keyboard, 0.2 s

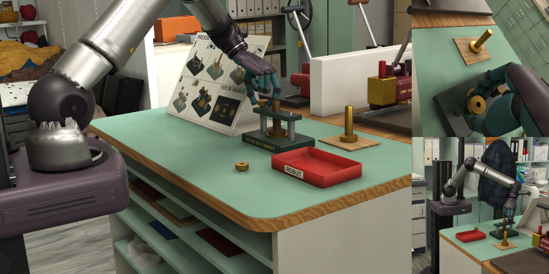R 131 272 1309, 0 100 0, 88 0 -47, 31, tips 15 23 124, 24 69 125, 6 70 125, -10 40 66, -22 39 59. Camera 382, -2 27 96, 100 7 0

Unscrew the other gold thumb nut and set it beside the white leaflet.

> x2 thumb -1 2 0 index 0 -2 0 middle 0 -3 0
